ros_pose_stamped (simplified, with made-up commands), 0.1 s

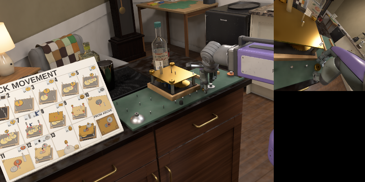R 611 174 28, -1 1 -100, 95 -31 -1, 34, tips 15 23 121, 24 72 123, 6 72 123, -9 31 79, -18 32 70. Base. Camera -411 626 599, 88 -13 -45, -21 -97 -12
pose: {position: {x: 0.6110, y: 0.1743, z: 0.0283}, orientation: {x: -0.808, y: -0.589, z: 0.000, w: 0.004}}
gripper: {position: 0.0339}
thumb: {thumb_x: 0.0146, thumb_y: 0.0233, thumb_z: 0.1214}
index: {index_x: 0.0241, index_y: 0.0723, index_z: 0.1227}
middle: {middle_x: 0.0064, middle_y: 0.0721, middle_z: 0.1227}
ring: {ring_x: -0.0089, ring_y: 0.0312, ring_z: 0.0785}
little: {little_x: -0.0182, little_y: 0.0319, little_z: 0.0703}
base: {forward: 0.0000, left: 0.0000, turn_left: 0.000}

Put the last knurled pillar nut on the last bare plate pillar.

pose: {position: {x: 0.6113, y: 0.1742, z: 0.0276}, orientation: {x: -0.808, y: -0.589, z: 0.000, w: 0.004}}
gripper: {position: 0.0307}
thumb: {thumb_x: 0.0146, thumb_y: 0.0253, thumb_z: 0.1214}
index: {index_x: 0.0241, index_y: 0.0703, index_z: 0.1227}
middle: {middle_x: 0.0064, middle_y: 0.0691, middle_z: 0.1227}
ring: {ring_x: -0.0089, ring_y: 0.0311, ring_z: 0.0779}
little: {little_x: -0.0180, little_y: 0.0321, little_z: 0.0709}
